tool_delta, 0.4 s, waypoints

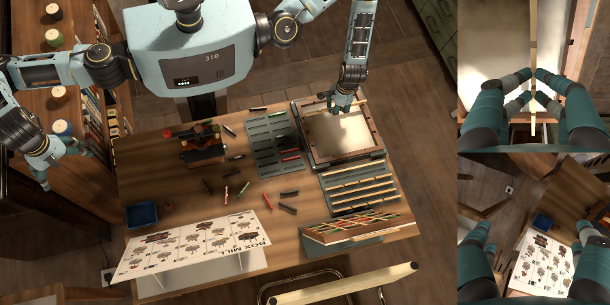R -439 879 308, 0 100 0, 73 0 68, 112, tips 19 -66 131, 19 66 131, -19 66 131, -19 -66 131. L 357 1177 625, 1 100 0, -22 0 97, 0, tips 19 8 130, 19 -8 131, -19 -8 130, -19 8 130. Base. Camera 1232, -2 93 36, 100 2 0

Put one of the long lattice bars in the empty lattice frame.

R500500500r500500500 L501500511t500473482i500542463m500540466r500461467 B500500500
